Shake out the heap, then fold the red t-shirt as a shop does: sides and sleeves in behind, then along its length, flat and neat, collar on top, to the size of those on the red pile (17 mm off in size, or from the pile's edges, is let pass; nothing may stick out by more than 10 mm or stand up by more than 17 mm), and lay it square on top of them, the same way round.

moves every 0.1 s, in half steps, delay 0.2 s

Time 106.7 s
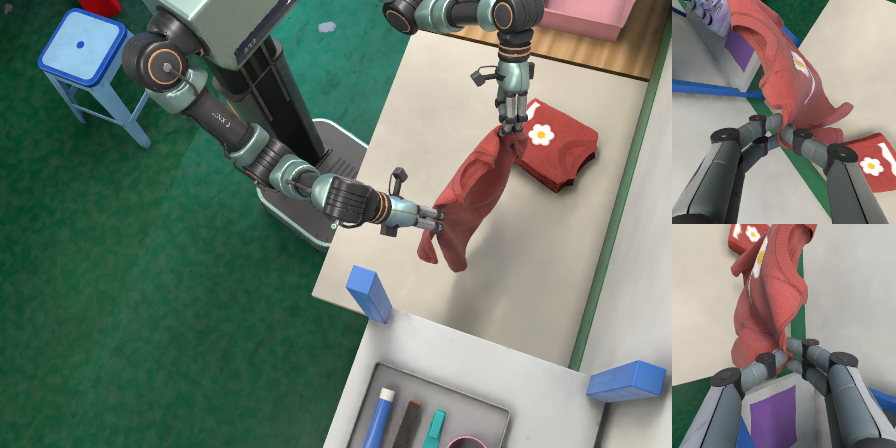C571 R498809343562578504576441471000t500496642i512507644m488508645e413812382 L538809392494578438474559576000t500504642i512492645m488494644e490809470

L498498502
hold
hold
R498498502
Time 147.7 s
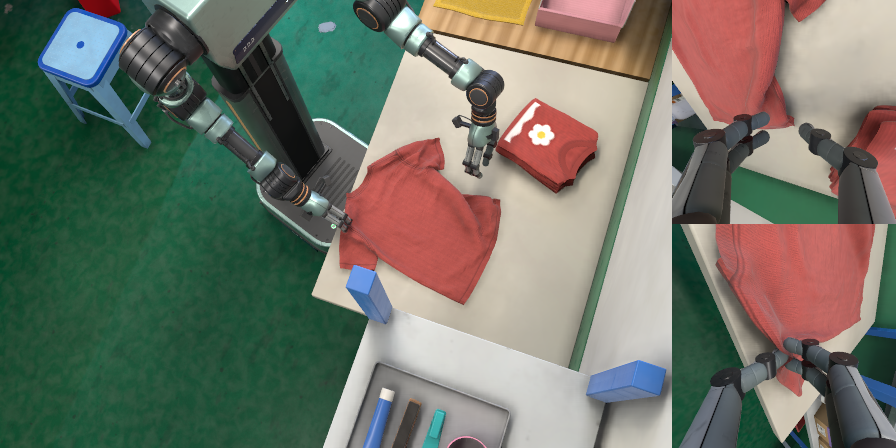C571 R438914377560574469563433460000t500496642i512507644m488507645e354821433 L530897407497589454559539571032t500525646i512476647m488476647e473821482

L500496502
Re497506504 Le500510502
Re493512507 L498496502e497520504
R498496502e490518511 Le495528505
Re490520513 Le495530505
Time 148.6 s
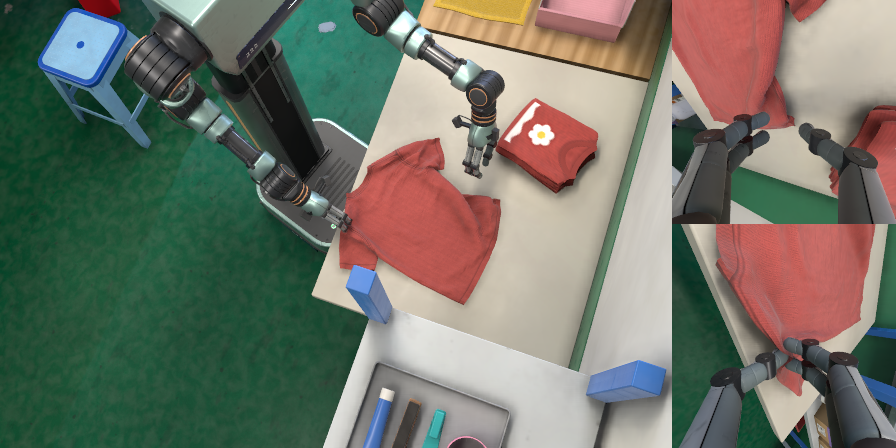C571 R438914377560574469563433460000t500496642i512507644m488507645e351826436 L530897407497588454559539571032t500525646i512476647m488476647e471828483

Re489532516 Le497544504
Re492532515 Le499542504
Re493532515 Le500542502
Re493534515 Le502542500
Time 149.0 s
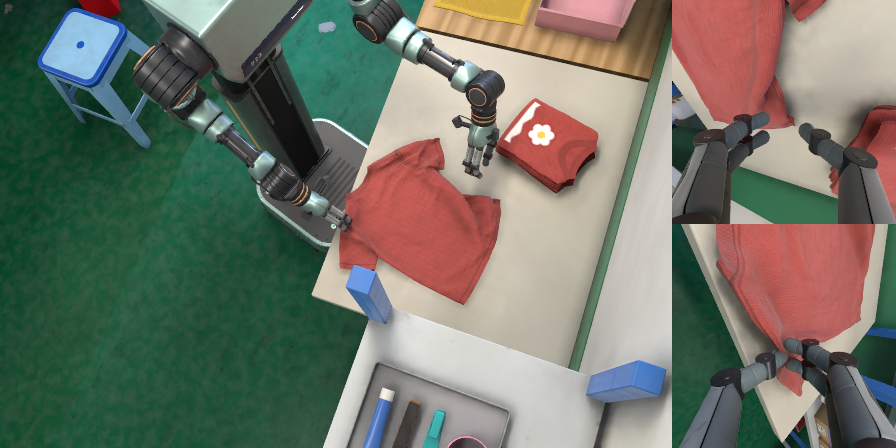C571 R438914377560574469563433460000t500496642i512507644m488507645e349833439 L530897407497589454559539571032t500525646i512476647m488476647e470838484

Re494532513 Le502540500
Re496526512 Le504532501
R500500500e498524510 Le504528501
Re499520508 L500500500e504522501
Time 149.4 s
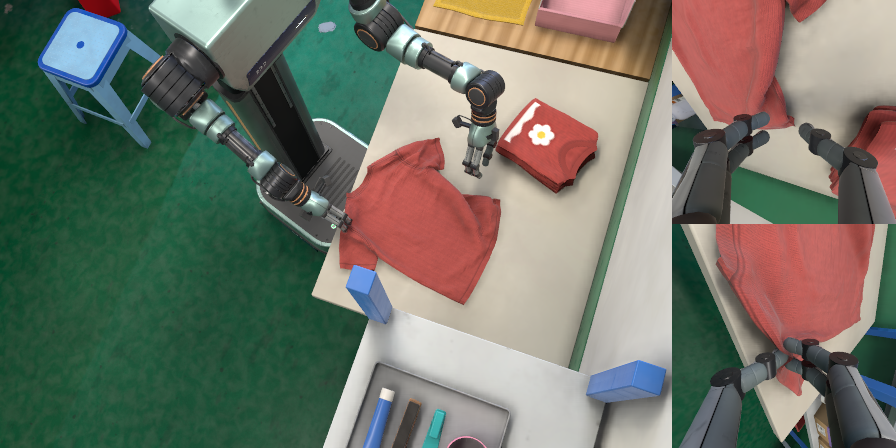C571 R438914377560574469563433460000t500496642i512507644m488507645e347839443 L530897407497589454559539571032t500525646i512476647m488476647e470847484

Re499514506 Le502518500
R498500502
hold
hold
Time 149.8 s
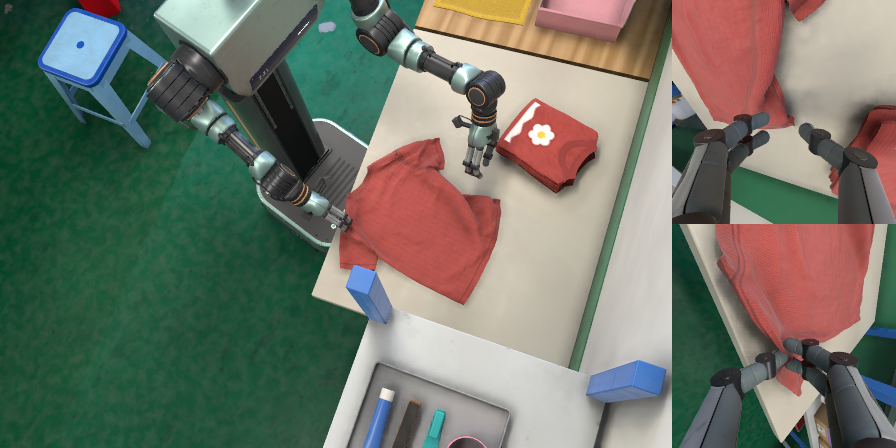C571 R438914377560574469563433460000t500496642i512507644m488507645e347844444 L530897407497588453559539571032t500525646i512476647m488476647e470852484

L498500502
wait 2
L501504496500498500500
L506508491500494502500i500499500m500499500
L511516480499490504500
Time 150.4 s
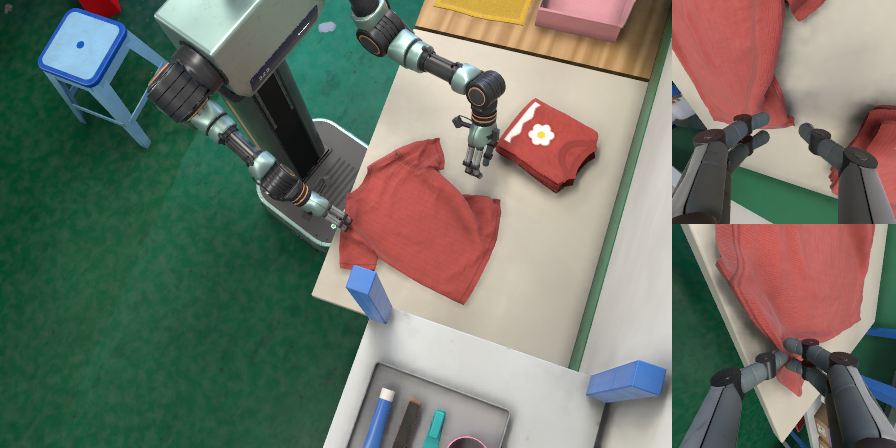C571 R438914377560574469563433460000t500496642i512507644m488507645e347844445 L530897407497589454559539571032t500525646i512476647m488476647e470852484

L517524470499484506500
L520528467499478506500
L520530467501476506500t500501500
L515532472501476506500
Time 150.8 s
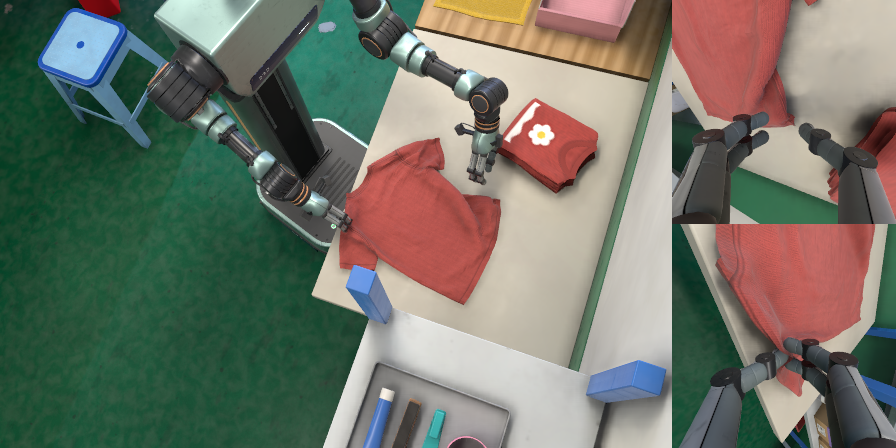C571 R438914377560574469563433460000t500496642i512507644m488507645e347844445 L532901402498588453552541575032t500525646i512476647m488476647e472851480

L510530477499478506500
L505528483499484504500
L500526486
L500526488
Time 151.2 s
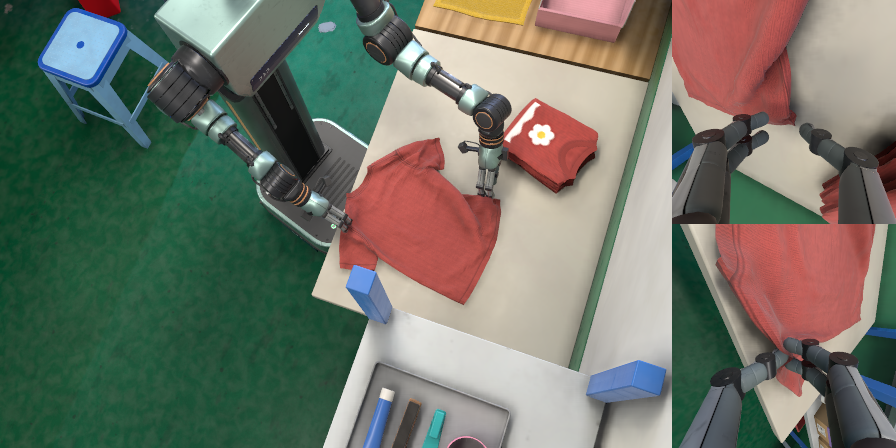C571 R438914377560574469563433460000t500496642i512507644m488507645e347844445 L536908396501588453536543583033t500526646i512475647m488476647e475848474

L500526490
L497522491
L497516495
L498512500
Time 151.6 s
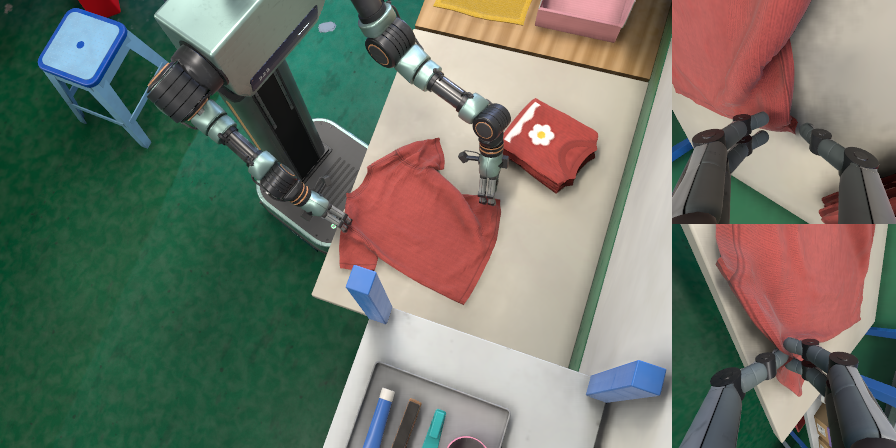C571 R438914377560574469563433460000t500496642i512507644m488507645e347844445 L536914393502589454534543584033t500526646i512475647m488476647e477846471

L498506500t500499500i500501500m500501500
L498504502t500496499i500504499m500504499
L498504502t500491498i500509498m500508498
L498504500t500484495i500514496m500514496
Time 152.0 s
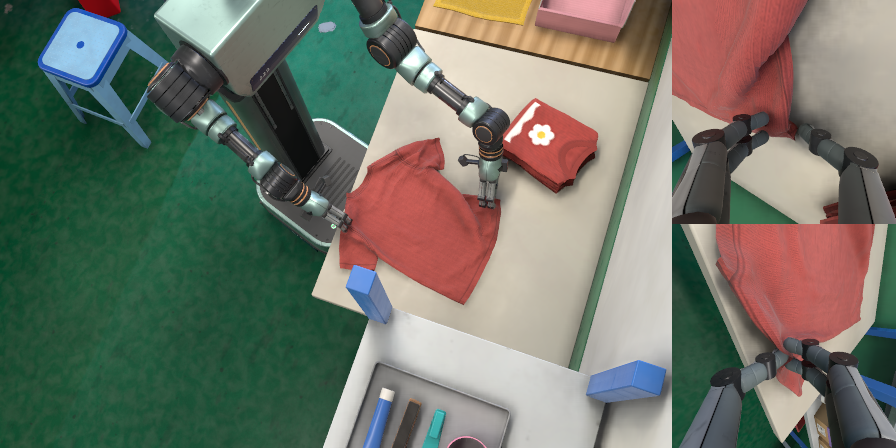C571 R438914377560574469563433460000t500496642i512507644m488507645e347844445 L536917392502589454534543584032t500525645i512475647m488476647e478845470

L498502500t500483494i500515496m500514496
L498500502t500483493i500515495m500515495
L498500502t500485493i500514495m500514495
L500500502t500489496i500511496m500511497
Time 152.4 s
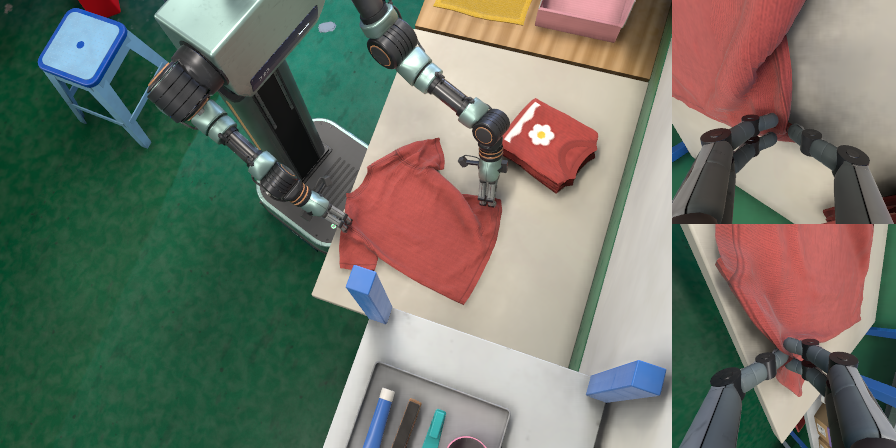C571 R438914377560574469563433460000t500496642i512507644m488507645e347844445 L536918392502589454534543584005t500510641i512488644m488488644e478845470

L500502500
Lt500489496i500512496m500510497
L500500502t500488494i500513495m500511496
Li500514494m500511495
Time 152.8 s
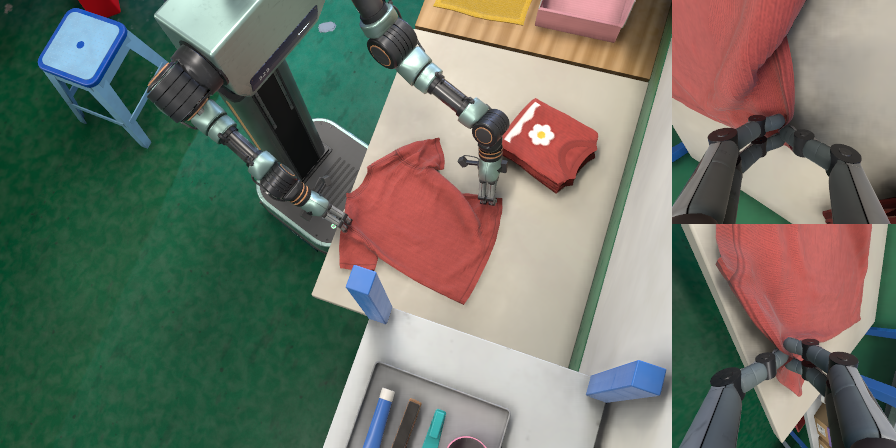C571 R438914377560574469563433460000t500496642i512507644m488507645e347844445 L536919392502589454534543584000t500504640i512493643m488494643e478845470

Lt500487493i500514494m500512495
L498498500t500486493
Li500514494
Li500515493m500512494
Lt500485492
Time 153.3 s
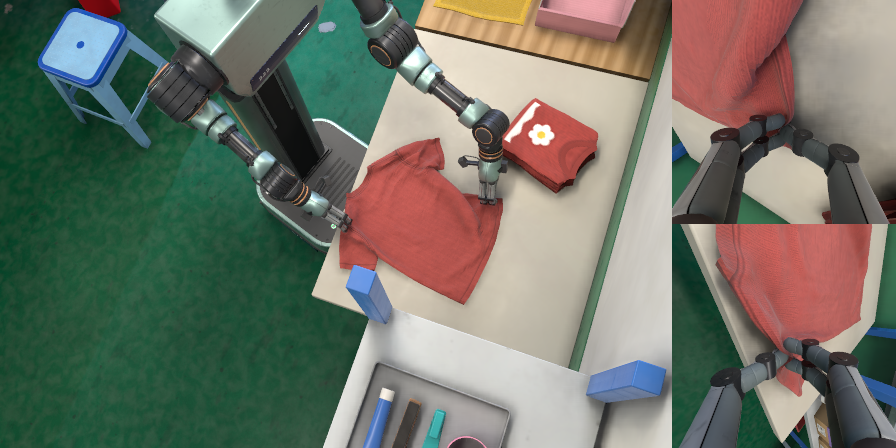C571 R438914377560574469563433460000t500496642i512507644m488507645e347844445 L536919392502589454534543584000t500504641i512493645m488495644e478845470

Li500516493m500513494
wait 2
Lt500484491i500517492m500513493
L500496502
L502494500500502500500
L504490499498504498500
L509484497499506496500m500514493
L512480498499506494500
